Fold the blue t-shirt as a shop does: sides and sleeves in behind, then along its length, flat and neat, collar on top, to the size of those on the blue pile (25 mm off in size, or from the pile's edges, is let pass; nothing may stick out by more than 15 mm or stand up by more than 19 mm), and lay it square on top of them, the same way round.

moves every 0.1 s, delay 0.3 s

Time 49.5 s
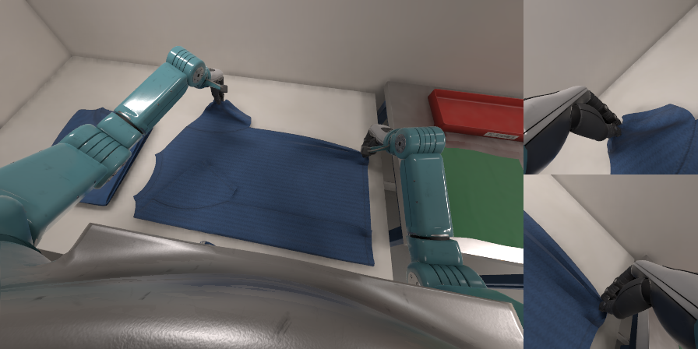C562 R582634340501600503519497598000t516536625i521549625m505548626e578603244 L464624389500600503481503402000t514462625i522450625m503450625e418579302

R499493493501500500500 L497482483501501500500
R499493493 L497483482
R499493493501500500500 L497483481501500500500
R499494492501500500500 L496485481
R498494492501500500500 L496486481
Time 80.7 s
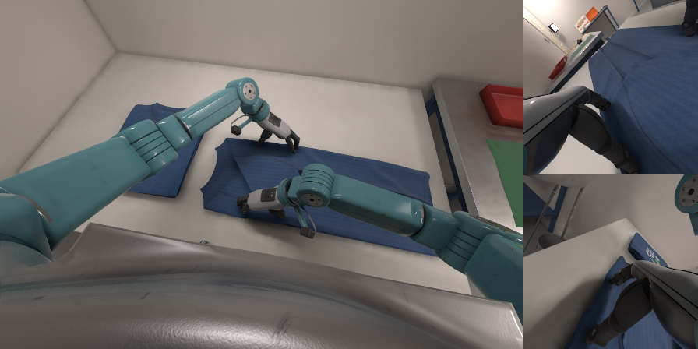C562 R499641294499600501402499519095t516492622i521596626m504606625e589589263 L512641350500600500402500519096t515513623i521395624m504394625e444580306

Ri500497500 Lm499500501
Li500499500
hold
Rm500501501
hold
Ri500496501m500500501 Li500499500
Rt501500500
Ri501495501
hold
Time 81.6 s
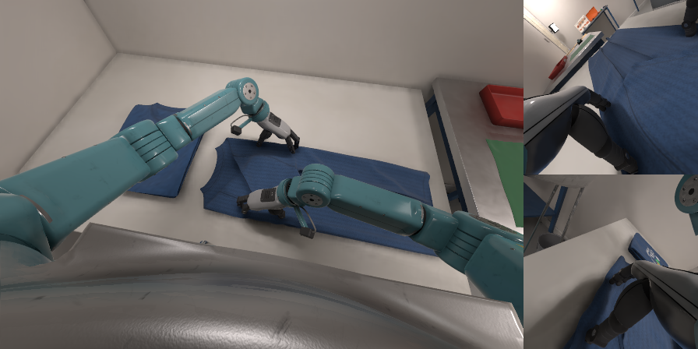C562 R499641294499600501402499519094t516492622i521596626m504606625e589589263 L512641350500600500402500519096t515512623i521394624m504394626e444580306

hold
Rm500501500
hold
Lm500501499
R501504499i500495501m500501500
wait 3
R501500500t500510504m500498500 L500496501t500492502i500507501m500505501
R500495500t499516503i500494500m500492500 L499491501t500486502i500512501m500510501
R499490500t499517502i500493499m500489500 L497487500t500484502i500515501m500514501
R497486501t500509500i500495499m500489500 L496486500t500488500i500512500m500512500
R496485501t500506499i500494499m500488500 L496487500t500490500i500512500m500512500
R495487501t500507499i500491499m500488500 L495489500t500491500i500512500m500512500
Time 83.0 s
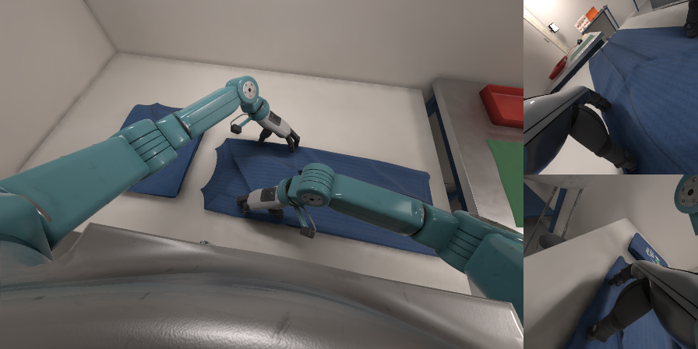C562 R499641294499600500402499519084t516498625i521592627m504603625e589589263 L512640350500600500402500519090t515505624i521401625m504398625e443579306

R494492501t500508500i500490500m500488500 L492494500t500489500i500512500m500512500
R493496502t500508500i500495500m500488500 L490498500t500490500i500505500m500511500
R490498503t500502500i500495500m500495500 L487500500i500504500m500505500
R486499504t500502500m500495500 L485500500t500498500m500504500
R482500504t500505499i500495499m500498499 L481501500t500495499i500506499m500503499
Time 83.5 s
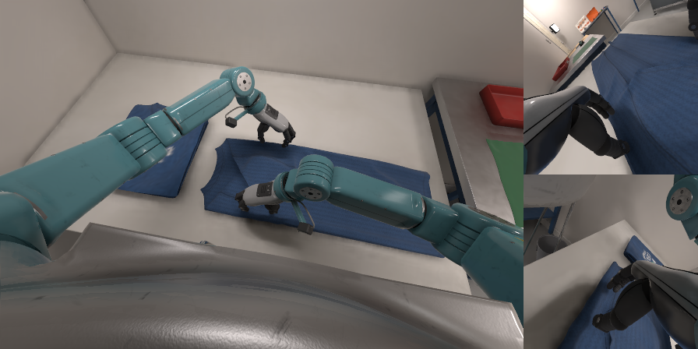C562 R497634294500600500402500519053t515514625i521580625m504584626e587588266 L509634350500600500402500519053t515488625i521421625m504418626e438579306

R479501505t501520496i500487497m500492498 L477501500t501482496i500513497m500508498e480500498
R476500505t500502500i500499500m500499500 L474500500t500500499i500499500m499500500e478499498
R474500505t500496501i500504501m500500501 L473500500t500505501i500495501m500498501
R473500506 L473500500
R472500506 L472500500
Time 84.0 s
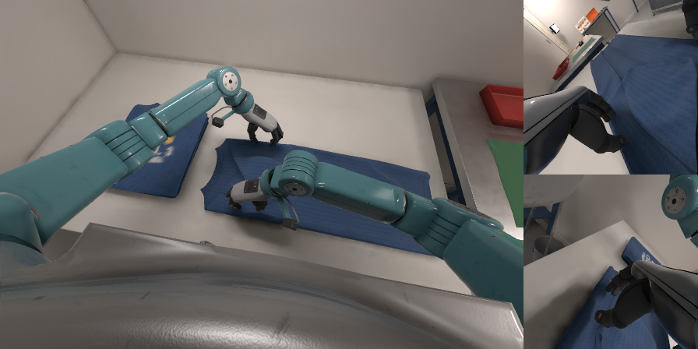C562 R489634297500600500402500519035t515523624i521571624m504575625e580589269 L500634350500600500402500519032t515476624i521430624m504427625e430579305

R472500506 L472500500
R474500506 L473500500
R476500506 L475500500
R479500505 L477501500
R482500503e484493507 L480501501
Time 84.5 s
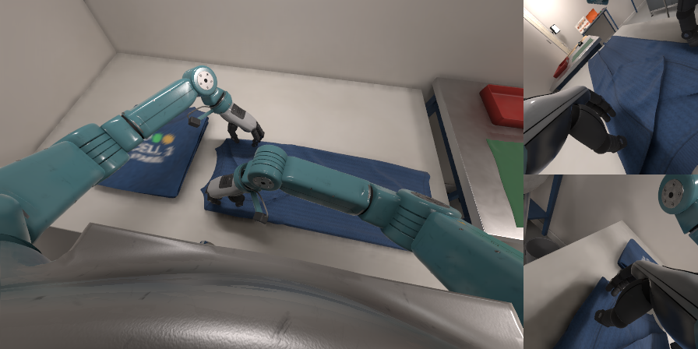C562 R474634300500600500402500519040t515520625i521575625m504575626e566589273 L485633351500600500402500519040t515481625i521425625m504426625e419579303

R485499503e488491508 L484500501
R489500502e492493507 L488500500
R493502501e495494506 L491501500
R495506501e496496504 L493504500
R496510501e497497503 L495508500
